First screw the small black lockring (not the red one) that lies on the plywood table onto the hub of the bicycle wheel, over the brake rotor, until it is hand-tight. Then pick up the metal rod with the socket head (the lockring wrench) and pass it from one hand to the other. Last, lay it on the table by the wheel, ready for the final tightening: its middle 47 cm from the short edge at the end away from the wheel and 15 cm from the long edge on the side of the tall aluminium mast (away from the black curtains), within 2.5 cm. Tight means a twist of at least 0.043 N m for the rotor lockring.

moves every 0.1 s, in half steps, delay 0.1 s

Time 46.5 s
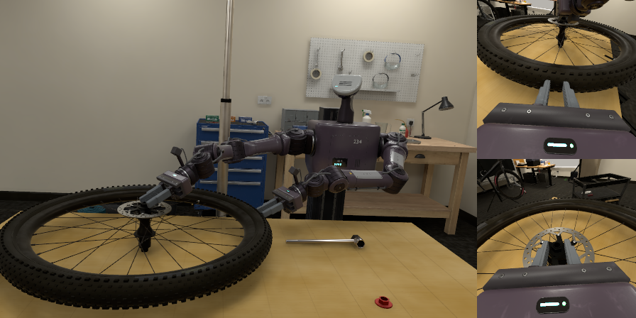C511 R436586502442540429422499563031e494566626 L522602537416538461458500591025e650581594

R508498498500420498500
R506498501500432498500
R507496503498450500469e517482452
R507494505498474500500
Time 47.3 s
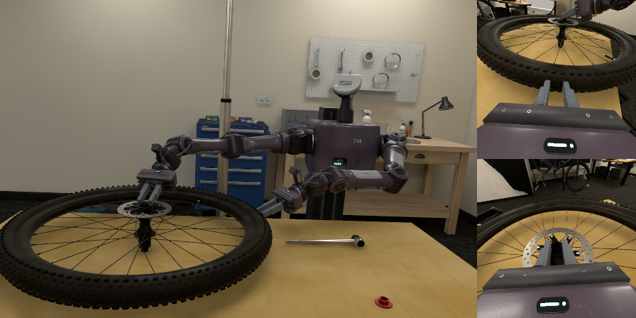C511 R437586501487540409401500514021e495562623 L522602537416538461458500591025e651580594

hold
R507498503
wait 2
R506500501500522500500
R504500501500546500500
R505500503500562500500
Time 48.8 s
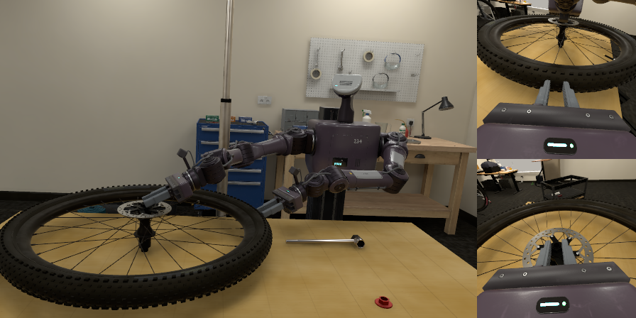C511 R436586502415540466463499593031e505567608 L522602536416538461458500591025e650580594

R501498506500498500500
R500498502500480500500
R502498500500456500500
R500498502500436500500
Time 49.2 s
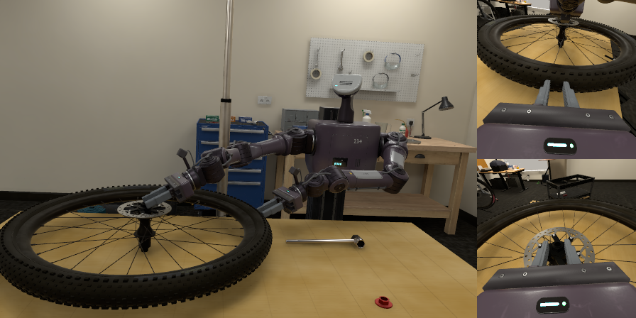C511 R436586501421540453448499586031e500568615 L522602536416538461458500591025e650580594

R502498502500424498500
R504496501500418498500
R508498500500418500500
R507498503500428500500
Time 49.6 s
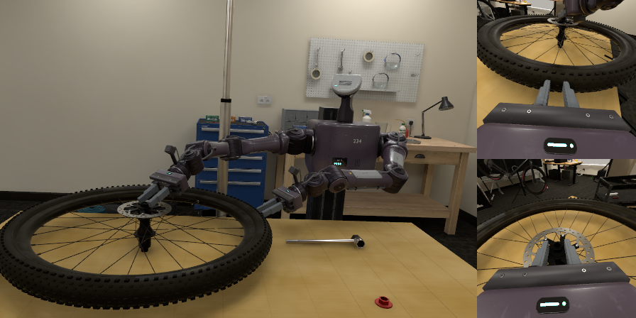C511 R437586501455540420413499549031e494565628 L522602537416538461458500591025e650580594

R505496503500440498469
R507496503498464498500e515482454
R509494502498488500500
hold
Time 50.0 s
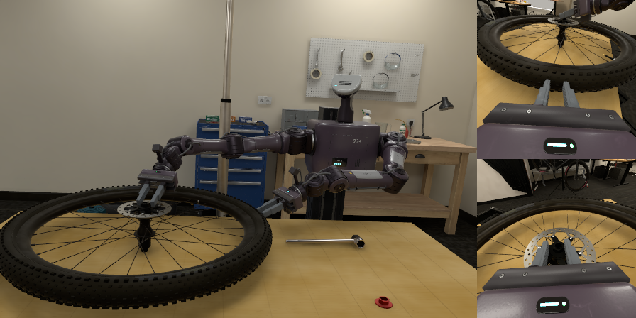C511 R437586501486540409401499515026e495562623 L522602536416538461458500591025e651580594

R505498505
hold
hold
R507500503500518500500
R505500503500542500500
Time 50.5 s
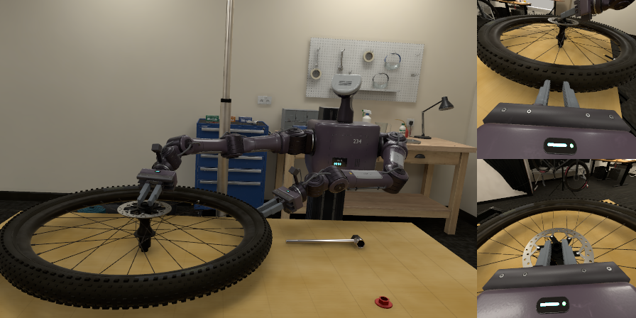C511 R437586501486540409401499515021e495562623 L522602537416538462458500591025e651581594

R505500503500560498500
R505500503500572498500
R503498504500580498500
R505498503498580498500
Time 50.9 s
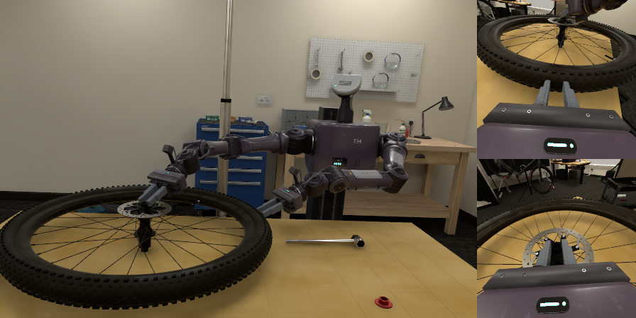C511 R436586501449540424417499556021e494564628 L522602537416538461458500591025e650580594

R505498505498570500500
R505498505498558498510
R507498505498536498500
R507498505
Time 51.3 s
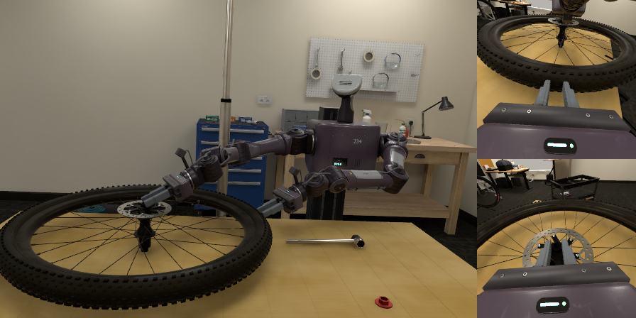C511 R436586502415539464461499592021e505567609 L522602536416538461458500591025e650580594

hold
L498498502
R503498506500502500500
R501500504500500500500
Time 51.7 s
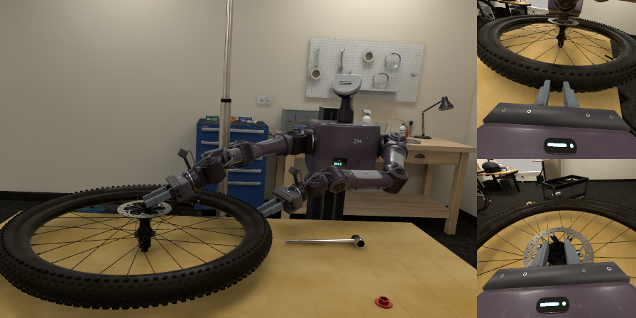C511 R437586502415539466462500593031e505567608 L522602537416538461458500591025e650580594

R500500502500482500500
R500498502500460500500
R501496504500440498500
R502498502500424498500
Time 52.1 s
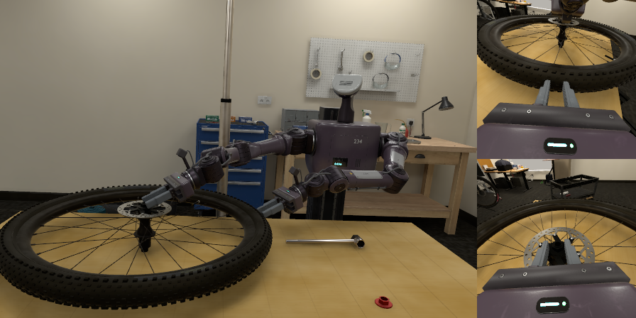C511 R437586501424540449444499583031e498567620 L522602536416538461458500591025e650580594

R504498501500418500500 L500500502
R506498501500416500500
R506498501500426500500
R506496501500438498469
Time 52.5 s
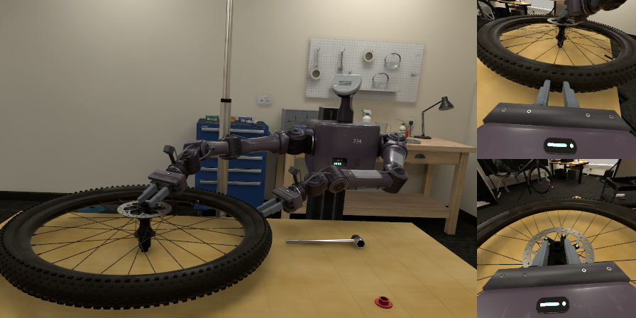C511 R436586501466540415407499537031e493564628 L522602537416538461458500591025e650580594

R509496502500462498500
R509494504498486500500
hold
R509498504500500500500
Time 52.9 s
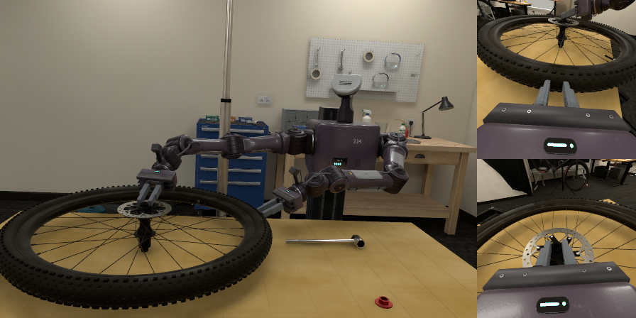C511 R437586501486540409401500515021e496562623 L522602537416538462458500591025e651581594

R507500505502518500500
R505498505500538500500
R505498505500558500500
R505498505500572500500e503506493
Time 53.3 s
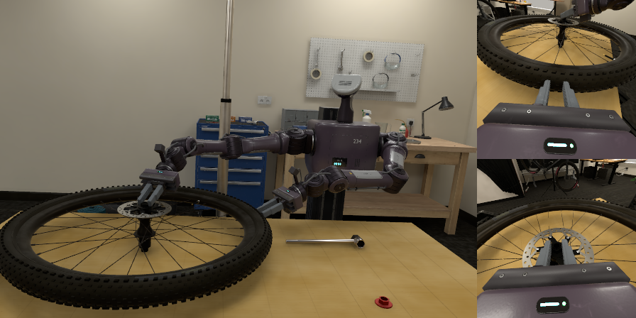C511 R436586501473540412404499529021e494564628 L522602537416538461458500591025e651581594

R505498505500580500500
R505498505498580498500
R505498505498572498500
R507498505498560498510
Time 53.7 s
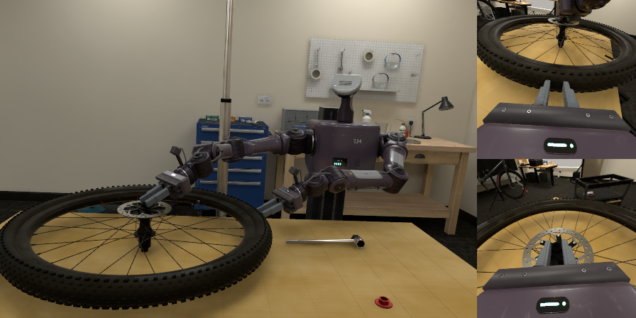C511 R436586502425540447442499582021e500567615 L522602537416538461458500591025e650580594

R507498507498538498500
R507498505498516498500
hold
hold
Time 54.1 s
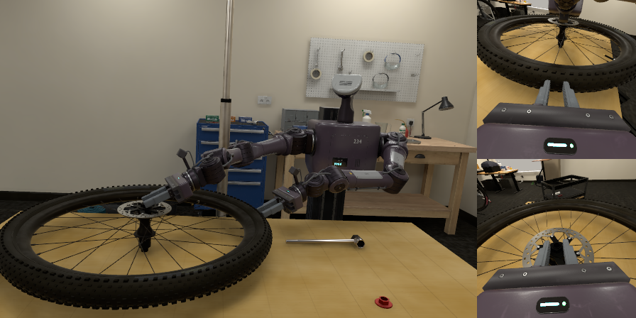C511 R436586502415540466463499593031e505567608 L522602537416538461458500591025e651580594

R501498504500484500500
R502498502500460500500
R501498504500440500500
R503498504500426500500
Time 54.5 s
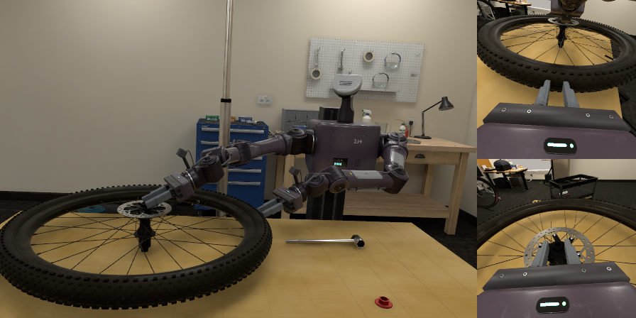C511 R437586501423540450445500583031e498567619 L522602536416538461458500591025e650580594

R504498501500420498500
R506498501500416498500
R504498501500424500500
R505496503500438500469
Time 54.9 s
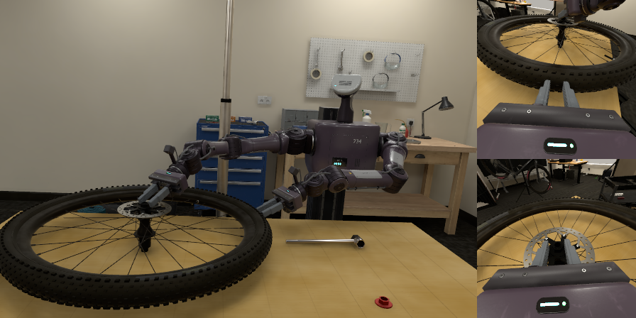C511 R437586501465540415407499538031e493564628 L522602537416538461458500591025e650580594

R507496503500460500500
R507494503498484500500
R505498505
hold
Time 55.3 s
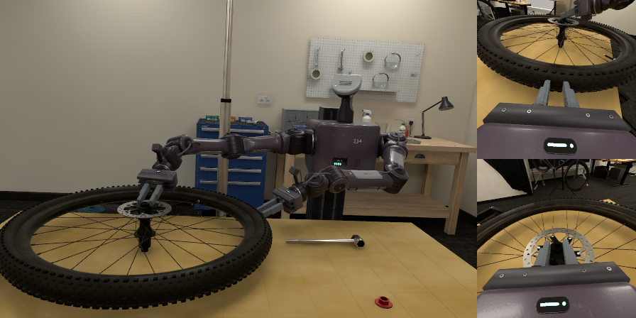C511 R437586501486540409401499515021e495562623 L522602537416538461458500591025e651580594

hold
R509498504 L500498500
R507500505502516498500
R507500505500536498500
R505500503500556500500
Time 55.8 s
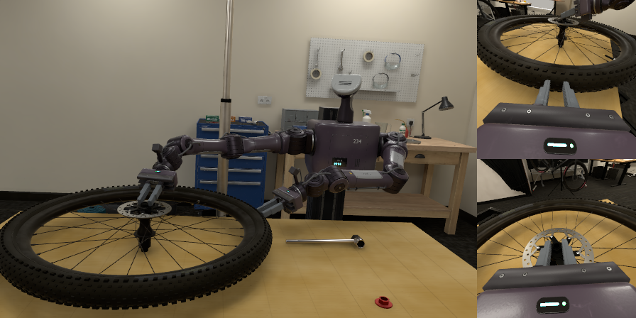C511 R436586501478540411403499524021e494564628 L522602537416538461458500591025e651580594

R505500503500574498500
R505498505500582498500e518512458
R505498505498578498500
R505498505498568498500
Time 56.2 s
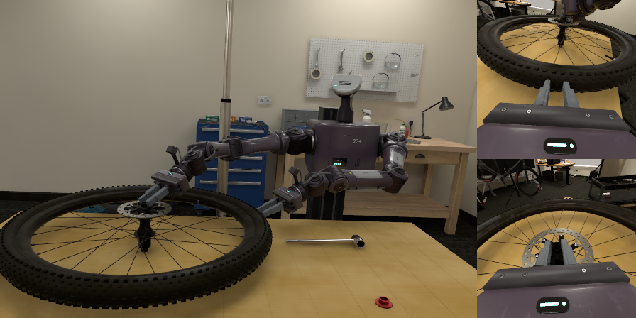C511 R436586501433540437431499572021e497566621 L522602536416538461458500591025e650580594

R507498505498558498500
R507498505498548498500
R507498505498538498500
R507498507498532498500
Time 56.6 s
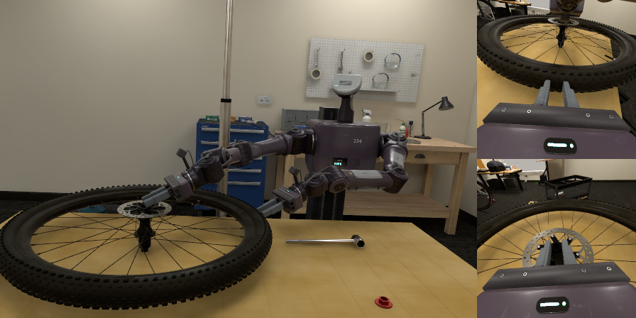C511 R436586502414539469466499594021e508566605 L522602537416538461458500591025e650580594

R507498505498528498500
R507498505498522500500
R507498507498512500500
hold
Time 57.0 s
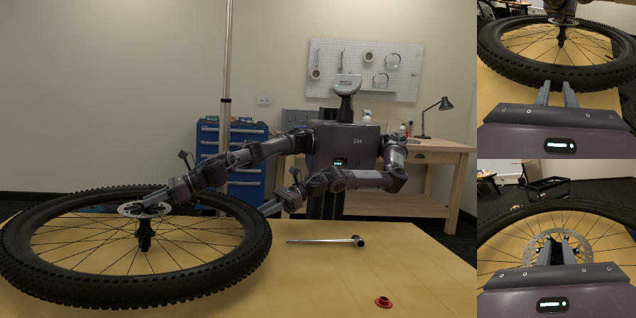C511 R436586502410539483481499598022e515564597 L522602536416538461458500591025e650580594

hold
R507498505500504500518
hold
hold
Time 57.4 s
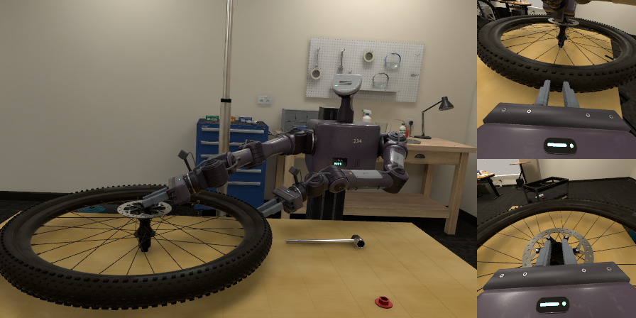C511 R436586502410539484482499598022e516564596 L522602536416538461458500591025e650580594

hold
hold
hold
R504492509
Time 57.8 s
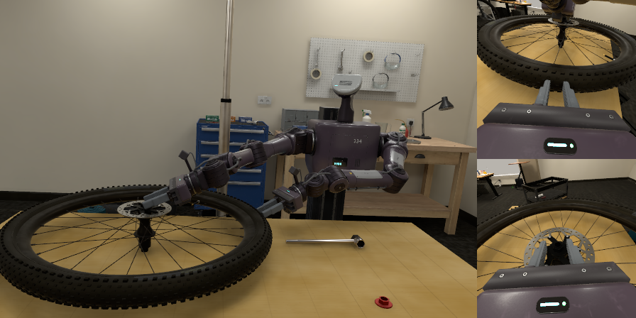C511 R436586501409539484482499598040e517564596 L522602536416538461458500591025e650580594

R510476510
R516460507498498498500 L503496504500498500503
R519454504500488498500 L514486507500498500503
R523456504504476497500 L531476514500500500506
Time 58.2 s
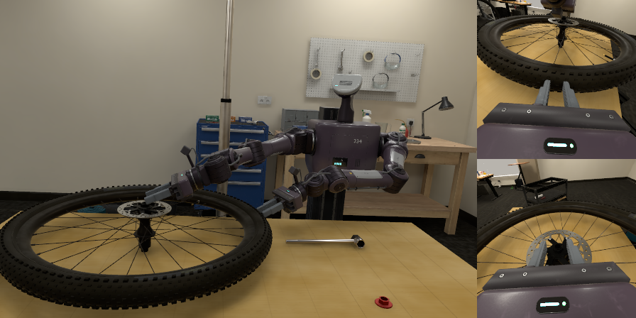C511 R438580502410540483481500598040e512563600 L522602537416538461458500591025e652580593

R523470504503470495500 L554468516499502496500
R522484500503466495500 L572470514502506491508
R522492498505464495500 L586486503505510483500
R520496498505462495500 L593502494506514476503
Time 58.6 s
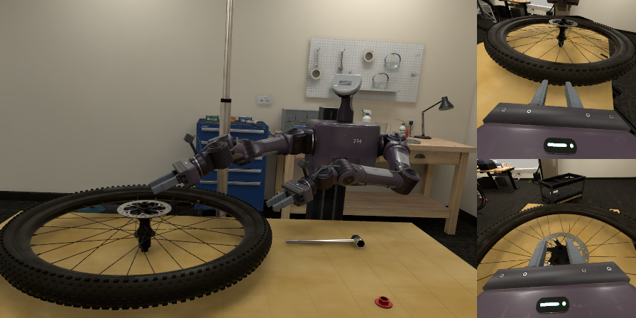C511 R443575501418543463458498591040e504565610 L535596540417542464460501592034e665579589

R520496498503464495500 L596508491507516472500
R520494498503464495500 L598510489507516472503
R520494500503464495500 L598512489507516472500
R520494500503464495500 L600512489509516472503
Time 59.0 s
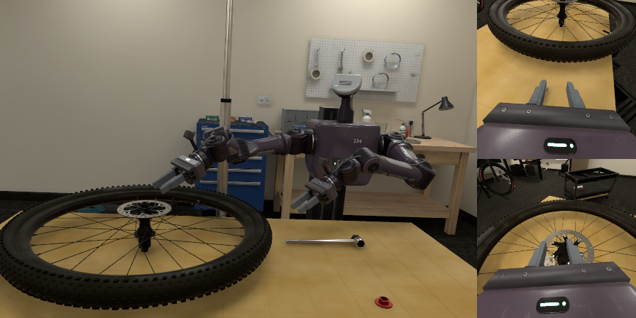C511 R447574500432547443435497576040e499565617 L556598537424560475472504596040e676571587

R522494500505464495500 L600510489508514470500
R522494500505464495500 L600512489506514470503e509460494
R520494500503462495500 L600512489507516472500e507456495
R523494502503462495500 L598510489509516472503e506438497
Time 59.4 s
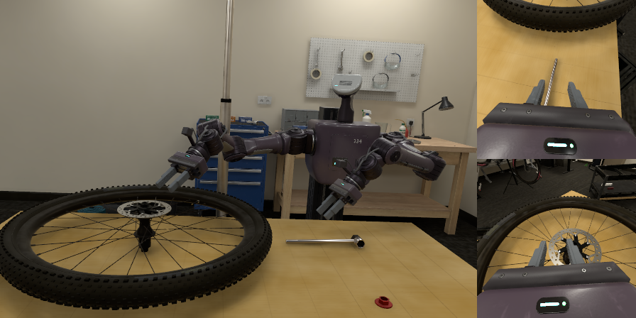C511 R451574500452551429416497554040e496563621 L577601534437576486483504599046e681562586

R523492504505464495500 L588508491507514474500e502432500
R527494505505466495500 L576506493506510478500e496440503
R551494512506466497500 L556504495505508485500e491450504
R574498524508468498500 L538502497502506489500e491466504
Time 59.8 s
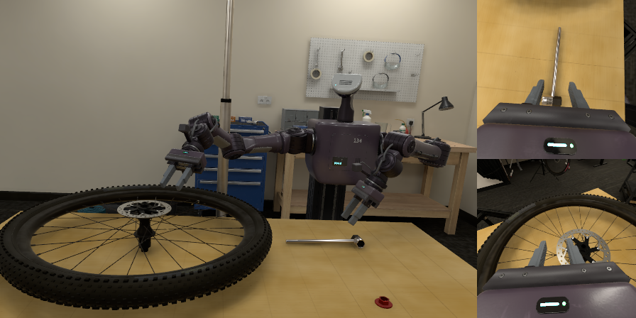C511 R457573500475556421404499529040e496562623 L595603531450587496493500600049e683549586

R590498535510474498500 L518498500e492484502
R602500541512478498500 Le490494500
R606500540512480500500 L503500504
R606502540512480500500
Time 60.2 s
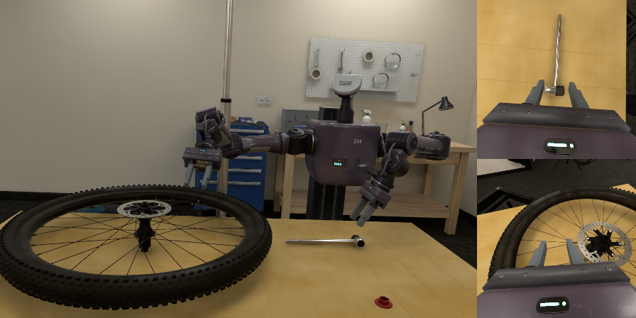C511 R474573506490561421401498512040e494561627 L598603531453588498495500600049e683547587

R606502542512480500500
R606504542510482500500
R606502542510482500500
R606502540512480500500
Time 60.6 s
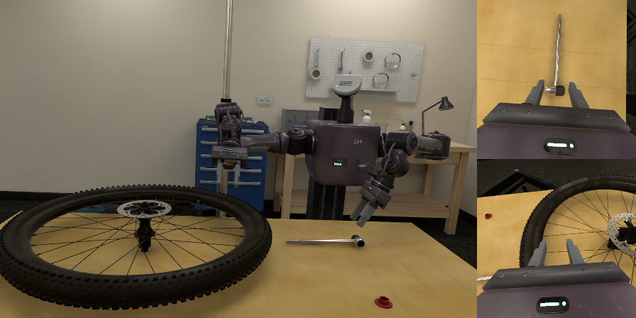C511 R497574515501567426400498497040e492561631 L598604531453588498495500600049e683546587

R606500540512480500500e504492487
R604500541510482500500e502484489
R591500537510484500500e504484489 Le492500500
R578500532508486500500e503488485
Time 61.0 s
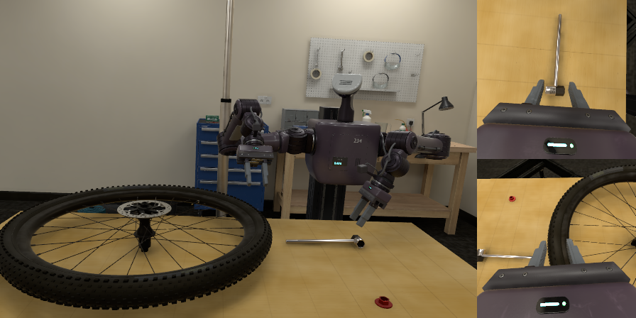C511 R520574524511573433402498482040e492559631 L598603531453588498495500600049e683546587

R558500523506488499500e504488487 Le492500500
R540500517504492499500e505490493
R518498509
R507498505
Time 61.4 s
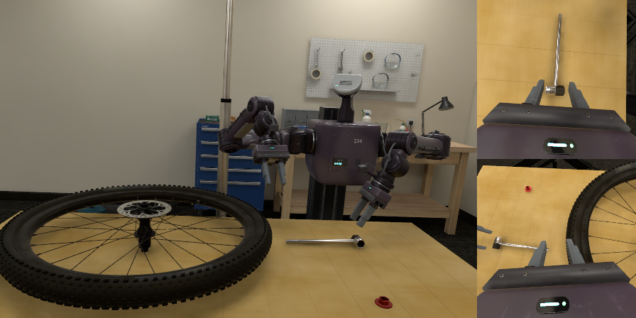C511 R533575529516576438404499474040e493556629 L598604531453588497495500600049e683546587

hold
hold
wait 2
R500496500
R498496500
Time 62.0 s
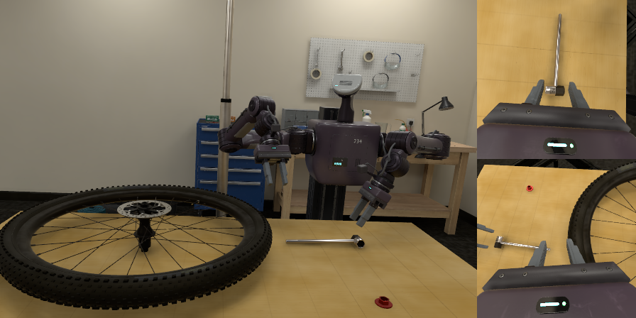C511 R533575529517576438404500473040e493556629 L598604531453588497495500600049e683546587

hold
hold
R503498504500498500500 L501500504500500500497
R509498506500494502500 L494512503
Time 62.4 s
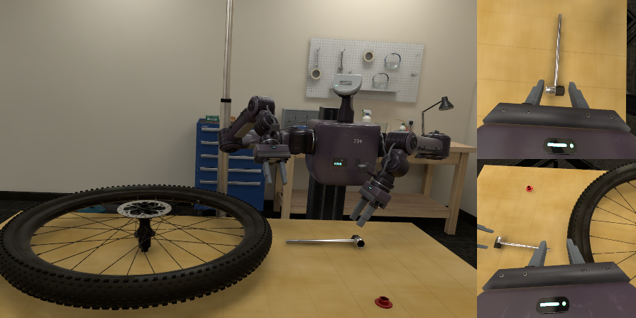C511 R533575529517577438404500473040e493556629 L598604531453588497495500600049e683546587

R514498509501488504500 L484524501
R521498512499478506500e500492500 L474538501500498500500e479508498
R527498515500472508500e497488505 L470548502e469526496
R532498518498468509500e500490500 L476550503500498500490e469542496
